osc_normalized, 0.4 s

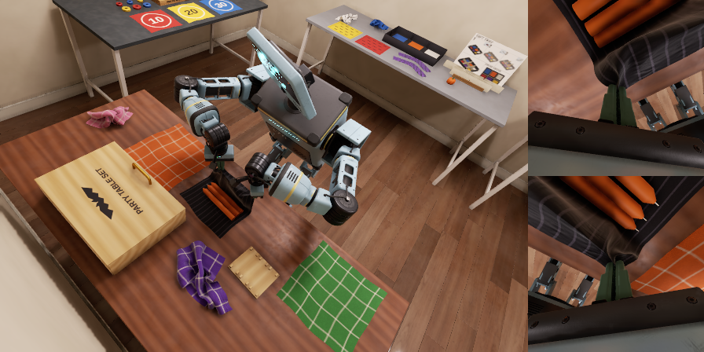R 458 -94 88, -18 0 -98, 69 -71 -13, 2. L 458 98 89, -18 0 -98, -70 -70 13, 2. Base. Camera 1048 412 1005, -58 -29 -76, -63 75 19

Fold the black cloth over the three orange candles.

[0.021, -0.003, -0.002, -0.001, 0.005, -0.012, 1.00, 0.020, -0.003, -0.003, 0.000, 0.000, 0.000, 1.00, 0.000, 0.000, 0.000]
